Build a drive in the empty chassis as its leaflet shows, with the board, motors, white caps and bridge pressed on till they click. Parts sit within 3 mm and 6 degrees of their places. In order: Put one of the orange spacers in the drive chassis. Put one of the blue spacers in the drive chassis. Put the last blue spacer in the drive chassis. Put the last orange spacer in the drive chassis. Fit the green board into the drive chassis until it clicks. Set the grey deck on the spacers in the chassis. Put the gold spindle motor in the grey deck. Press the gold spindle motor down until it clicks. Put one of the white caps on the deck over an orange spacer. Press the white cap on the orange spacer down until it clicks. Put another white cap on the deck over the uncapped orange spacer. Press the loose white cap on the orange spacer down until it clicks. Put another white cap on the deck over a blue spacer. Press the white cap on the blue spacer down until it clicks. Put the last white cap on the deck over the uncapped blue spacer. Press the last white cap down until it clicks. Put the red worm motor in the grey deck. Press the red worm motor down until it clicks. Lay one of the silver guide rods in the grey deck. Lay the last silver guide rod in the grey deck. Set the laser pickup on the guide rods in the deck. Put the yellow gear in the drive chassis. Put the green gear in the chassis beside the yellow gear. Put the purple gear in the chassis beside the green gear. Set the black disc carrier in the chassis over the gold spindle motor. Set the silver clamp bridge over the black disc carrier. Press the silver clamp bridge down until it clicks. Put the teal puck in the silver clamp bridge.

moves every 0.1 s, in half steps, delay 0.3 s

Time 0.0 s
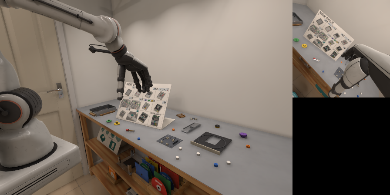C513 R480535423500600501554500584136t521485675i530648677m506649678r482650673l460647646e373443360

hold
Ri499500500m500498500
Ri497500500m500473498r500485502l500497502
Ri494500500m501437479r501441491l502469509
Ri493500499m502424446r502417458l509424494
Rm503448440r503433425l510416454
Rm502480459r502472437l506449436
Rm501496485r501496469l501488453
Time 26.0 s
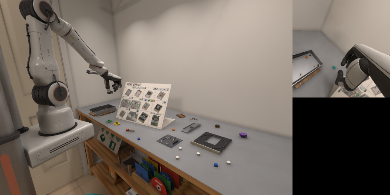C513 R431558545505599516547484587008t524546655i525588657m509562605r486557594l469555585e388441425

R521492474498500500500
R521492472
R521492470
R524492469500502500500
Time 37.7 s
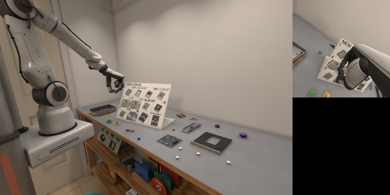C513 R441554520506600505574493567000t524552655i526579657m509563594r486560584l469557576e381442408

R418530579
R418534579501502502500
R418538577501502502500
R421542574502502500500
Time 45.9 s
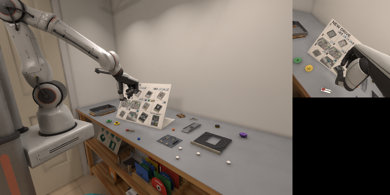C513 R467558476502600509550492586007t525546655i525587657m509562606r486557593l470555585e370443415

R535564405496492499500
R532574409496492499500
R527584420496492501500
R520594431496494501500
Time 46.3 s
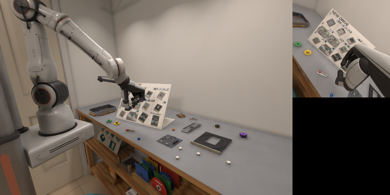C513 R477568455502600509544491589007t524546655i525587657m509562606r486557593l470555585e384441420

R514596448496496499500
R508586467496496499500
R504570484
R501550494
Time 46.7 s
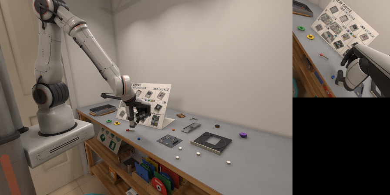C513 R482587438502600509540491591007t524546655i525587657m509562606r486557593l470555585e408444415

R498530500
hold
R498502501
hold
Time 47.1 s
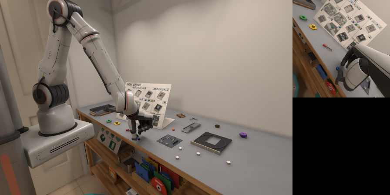C513 R484600435501600508539492592007t525546655i525587657m509562606r486557594l470555585e424450410

hold
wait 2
R498500501
hold
R498500501
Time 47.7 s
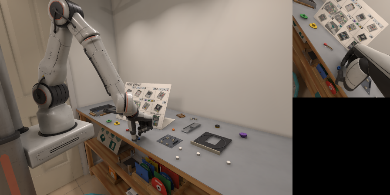C513 R484601435502600507539492592007t525546655i525587657m509562606r486557594l470555585e425451410

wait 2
R502500509
R505502515
R503508513
R499512506
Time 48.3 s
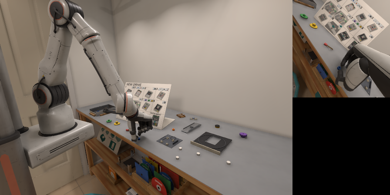C513 R483601435502600507539492592007t525546655i525587657m509562606r486557594l470555585e425451410

R498512501500500498500
R500508500
hold
hold
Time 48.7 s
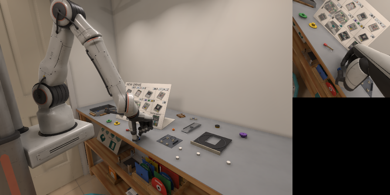C513 R484603437502600507538493592007t525546655i525587657m509562606r486557594l470555585e427451411

Rt500504500i500497500
Rt500506500i500495500
Ri500495500
Rt500503500i501495500
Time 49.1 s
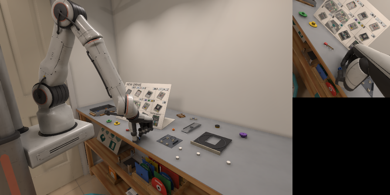C513 R484604437503600507539492592007t525546655i525587657m509562606r486557594l470555585e428452411

Rt500502500i501495500
Rt500503500i501495500
Rt500499499i500499499
Rt500502498i500497498m500500497r500500498l500501498
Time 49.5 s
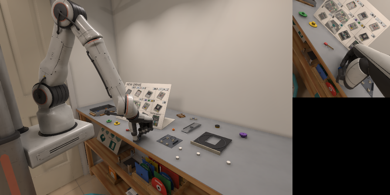C513 R484604437503600507539492592000t525552655i526581657m509562605r486557594l470555585e428452411

Rm500499495r500500496l501500496
Rt500504499r500500496l501501496
Rm500500495r500500496l501501496
Rm500500495r499500496l500501496
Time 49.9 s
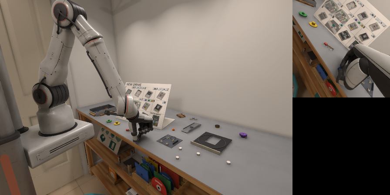C513 R484604437503600507539492592000t524552655i526580657m509562604r486557592l470556584e428452411

Rm500500496r499501496
R498496500t501503498m500501497l500501497
R498484500
R498468501m500501498r500502498
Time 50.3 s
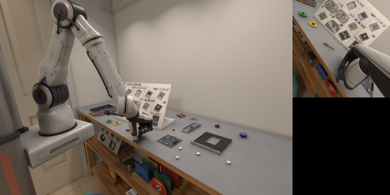C513 R484604437503600507539492592000t524552655i526580657m509562597r486557587l470557578e428452411

R499446506
R497430512
R494410525500502500500
R488398540500504502500
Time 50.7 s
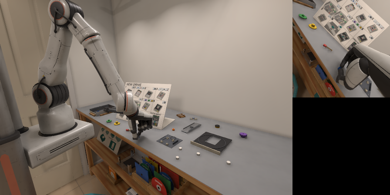C513 R484600437503600507539492592000t524552655i526580657m509563594r486559584l469558576e424450411

R482398557500504502500
R480408569500506500500
R475418580502508500500
R471426590501508502500
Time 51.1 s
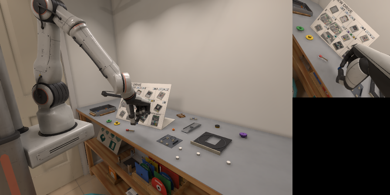C513 R482580444503600507540492591000t524552655i526580657m509563594r486559583l469558576e406443417

R467436595502508500500
R462446598502508500500
R461456594504508501500
R462462590504508501500
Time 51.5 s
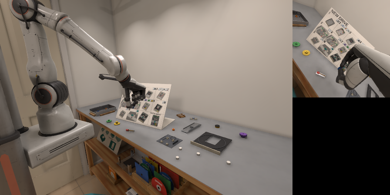C513 R477565459503600506545493589000t524552655i526580657m509563594r486559583l469558576e383441420

R462472583502508500500
R461478577502508499500
R463482571504506499500
R464486564504506501500
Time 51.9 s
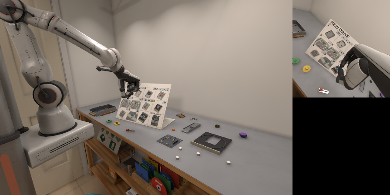C513 R467554481503600506551494586000t524552655i526580657m509563594r486559583l469558576e370443415

R468490558502506500500
R469494554502504500500
R468496548502504500500
R469496544502506500500
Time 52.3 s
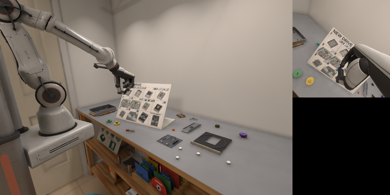C513 R459551496503600506556494583000t524552655i526580657m509563594r486559583l469558576e368444408

R471496543
R472498541502504500500
R470500538502504500500
R468500538502504500500
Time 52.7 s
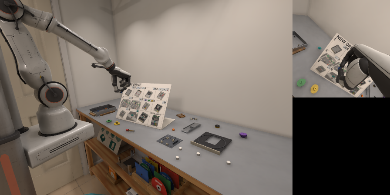C513 R454550504503600505558494581000t524552655i526580657m509563594r486559583l469558576e371444405

R471502536502504500500
R471504536502504500500
R468504538501506502500
R464506539
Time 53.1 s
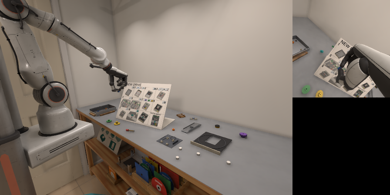C513 R447550513504600505561493579000t524552655i526580657m509563594r486559583l469558576e375443405

R461508542502504500500
R457512543502506500500
R451516550502506500500
R444520555500508500500
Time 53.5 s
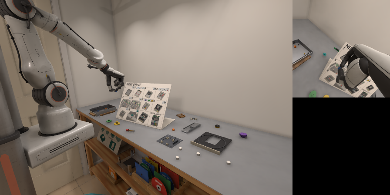C513 R440552522504600505564494577000t524552655i526580657m509563594r486559583l469558576e379442407

R434528561500508502500
R430536563501508502500
R423548564502508500500
R421556564502508500500
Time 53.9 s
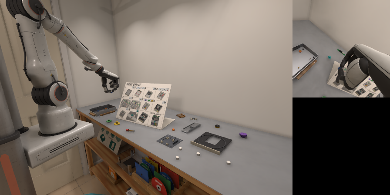C513 R428556533505600505568493573000t524552655i526580657m509563594r486559583l469558576e384441415

R425566558501508502500
R432576552501508502500
R441588542502506500500
R453594532502504500500
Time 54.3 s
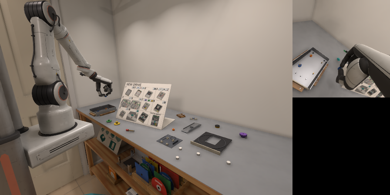C513 R412566547505600505573493568000t524552655i526580657m509563594r486559583l469558576e387442433

R469588519
R483576510501502502500
R493556503
R500538500
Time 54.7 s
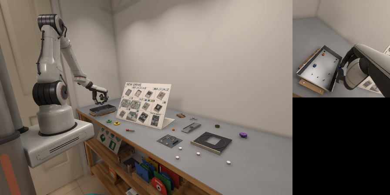C513 R400586556506600504576493565000t524552655i526580657m509563594r486559583l469558576e383448455

R501518496
R501504496502500500500
hold
hold
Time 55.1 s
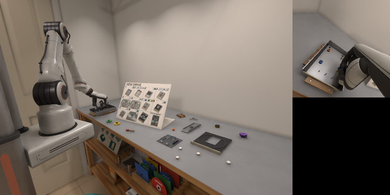C513 R398597557505600504576494565000t524552655i526580657m509563594r486559583l469558576e381454466

Rt500503499i501496498
hold
R503496497
hold
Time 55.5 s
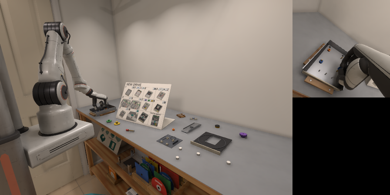C513 R398598557505600505576493564000t524552655i526580657m509563594r486559583l469558576e381454466

hold
hold
hold
R503500497
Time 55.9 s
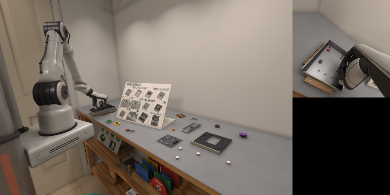C513 R398597557505600505576493564000t524552655i526580657m509563594r486559583l469558576e381454466

R503504497500500502500
R500506498
R500506500
R500506498
R501508496
R501508496
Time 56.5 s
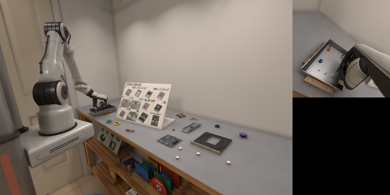C513 R398599557504600505576494564000t524552655i526580657m509563594r486559583l469558576e381454466

R500506498
hold
hold
hold
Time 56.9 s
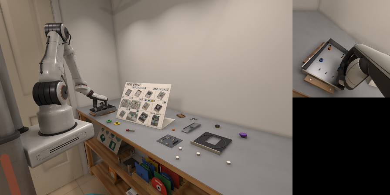C513 R398600557504600505576494564000t524552655i526580657m509563594r486559583l469558576e381455468

Rt500502499i500498499
Rt500501500i500499500
Rt500499500i500501500
Rt500498500i500502500
Rt500497500i500503500
Rt500497500i499504500m500500503r500498504l501498503
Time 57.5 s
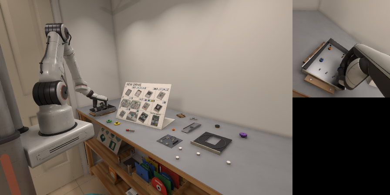C513 R398601557504600505576494564000t524552655i526580657m509563594r486559583l469558576e381455468

Rm500499508r500498507l500498506
Rm499500508
Rm499500507r500500505l500501504
Rl501500503
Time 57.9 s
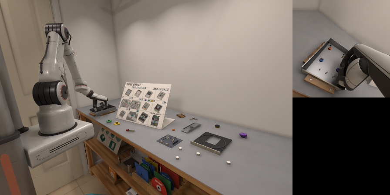C513 R398601557504600505576494564002t524549655i526582657m509563594r486559584l469557576e381455468

Rm500500503r500500503
hold
hold
R500490498t500498500i500502500
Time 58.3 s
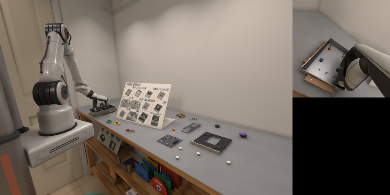C513 R398601557504600505576494564005t524548655i525585657m509562604r486558592l469556583e381455468

R500482498
R500472498
R503458497
R508424494
R515394487500498500500
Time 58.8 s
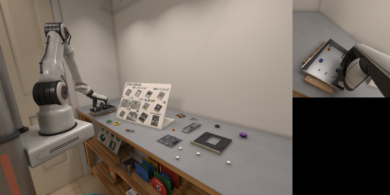C513 R398599557504600505576494565007t524547655i525587657m509562605r486557594l470555584e381454467

R523380481500496500500
R533382475500496500500
R543388467500494498500
R552394461500494498500
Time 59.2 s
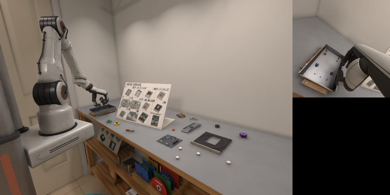C513 R400584556504600505576494565007t524546655i525587657m509562605r486557594l470555584e383448455

R561402453500492498500
R568408448500492498500
R573418445500492498500
R577428444500490498500
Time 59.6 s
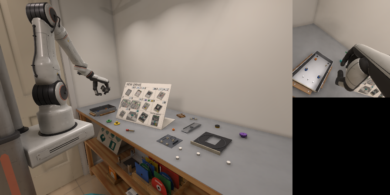C513 R408560549504600507573492568007t524546655i525587657m509562605r486557594l470555584e386442433

R575442444500490498500
R573450445500492498500
R565460450499492496500
R560468455499492496500
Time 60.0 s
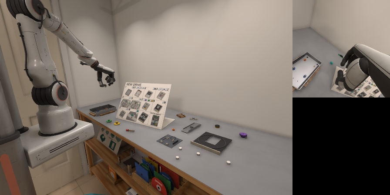C513 R423543539505600508568491573007t524546655i525587657m509562605r486557594l470555584e385441412

R558476456500492498500
R555478460500494498500
R552482461500494498500
R550484462500494498500
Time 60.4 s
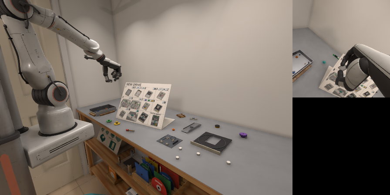C513 R437534528505599510563489577007t524546655i525587657m509562605r486557594l470555584e378443403

R550488462500494498500
R550490462501494496500
R550492461501494496500
R551494459500492498500
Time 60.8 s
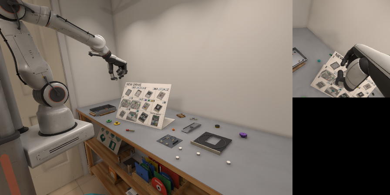C513 R449530520505599511558488580007t524546655i525587657m509562605r486557594l470555584e373444402

R555496458500492498500
R560498457500492498500
R563502451500492498500
R568504448500492498500
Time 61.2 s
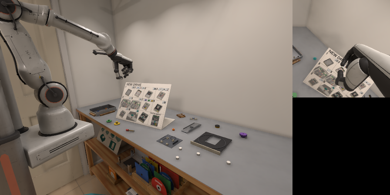C513 R458528513506599513555486583007t524546655i525587657m509562605r486557594l470555584e370444405

R575508444500490498500
R581514437500490498500
R588522432500488498500
R593530429500488498500
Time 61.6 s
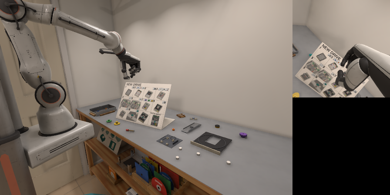C513 R473528503506599515548484586007t524546655i525587657m509562605r486557594l470555584e372443412

R593538429502488499500
R590546431502488499500
R587554434501490496500
R585562436501490496500
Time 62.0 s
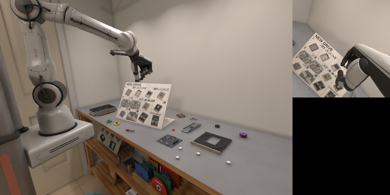C513 R492532489506598517540482590007t524546655i525587657m509562605r486557594l470555584e386441420

R578570440500490498500
R573578443500490498500
R568586448500492498500
R561592453502494499500
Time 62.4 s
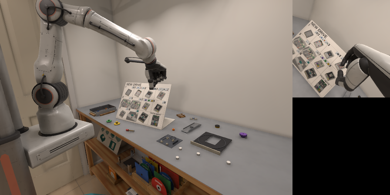C513 R512543475506598520532479592007t524546655i525587657m509562605r486557594l470555584e409444422

R550600461501494496500
R541606466501494496500
R531610474500496498500
R523612481
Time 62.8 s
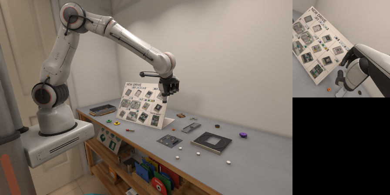C513 R526559465504598522526478594007t524546655i525587657m509562605r486557594l470555584e433454419

R515600489499500498500
R507580496
R500558498499500496500
R498538501
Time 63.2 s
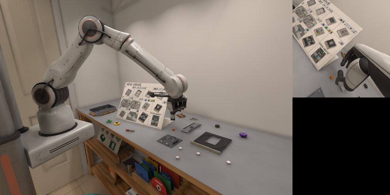C513 R535585458503597523522477595007t524546655i525587657m509562605r486557594l470555584e450468416

R498518501
hold
hold
hold
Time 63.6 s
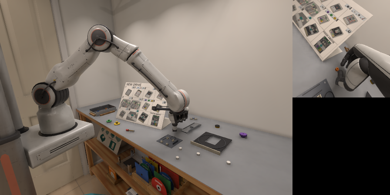C513 R537600457504597523521476595007t524546655i525587657m509562605r486557594l470555584e456476415

hold
hold
R496498501
R493498503
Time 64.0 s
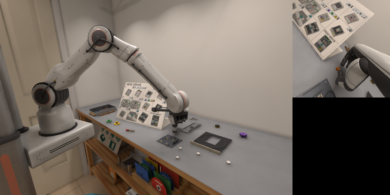C513 R537600457505597523522476595007t524546655i525587657m509562605r486557594l470555584e456476415

hold
hold
hold
R499500506
R499504514
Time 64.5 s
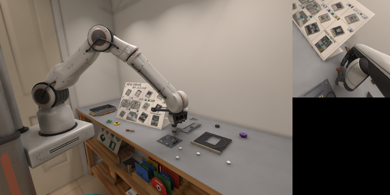C513 R536600457505597523522476595007t524546655i525587657m509562605r486557594l470555584e456475415

R497506512
R497508503
R498510500500500500500
R498512500
R498508500
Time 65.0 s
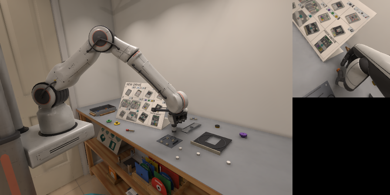C513 R536601459505597523521477595007t524546655i525587657m509562605r486557594l470555584e457476416

R498504500
hold
hold
Rt500504500i500496500
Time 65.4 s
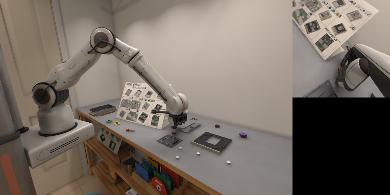C513 R536604459504597523522477595007t524546655i525587657m509562605r486557594l470555584e458478416

Rt500506500i500494500
Ri500494500
Rt500504500i501494499
Ri501494499
